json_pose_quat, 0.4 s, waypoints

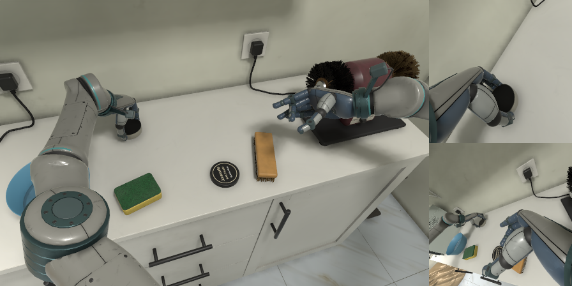R 548 24 186, -28 90 -34, 94 19 -27, 66, tips 15 -10 122, 21 96 121, 5 45 112, -12 92 120, -28 102 98. L 705 408 23, -1 -1 -100, -95 32 0, 62, tips 16 -9 123, 21 -86 123, 4 -86 123, -13 -80 119, -28 -82 106. Camera 114 260 610, 65 -11 -75, -12 -99 5
{"right": {"position": [0.548, 0.024, 0.186], "rotation": [0.506, -0.577, -0.581, -0.270], "gripper": 0.066, "thumb": [0.015, -0.010, 0.122], "index": [0.021, 0.096, 0.121], "middle": [0.005, 0.045, 0.112], "ring": [-0.012, 0.092, 0.120], "little": [-0.028, 0.102, 0.098]}, "left": {"position": [0.705, 0.408, 0.023], "rotation": [0.004, 0.584, -0.812, 0.000], "gripper": 0.062, "thumb": [0.016, -0.009, 0.123], "index": [0.021, -0.086, 0.123], "middle": [0.004, -0.086, 0.123], "ring": [-0.013, -0.080, 0.119], "little": [-0.028, -0.082, 0.106]}}

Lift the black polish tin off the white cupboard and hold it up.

{"right": {"position": [0.548, 0.029, 0.191], "rotation": [0.585, -0.557, -0.501, -0.310], "gripper": 0.063, "middle": [0.005, 0.040, 0.110]}, "left": {"position": [0.687, 0.378, 0.091], "rotation": [0.024, 0.559, -0.828, 0.039], "gripper": 0.047, "thumb": [0.018, -0.046, 0.113], "index": [0.020, -0.062, 0.121], "middle": [0.005, -0.071, 0.121], "ring": [-0.012, -0.076, 0.119], "little": [-0.028, -0.082, 0.107]}}
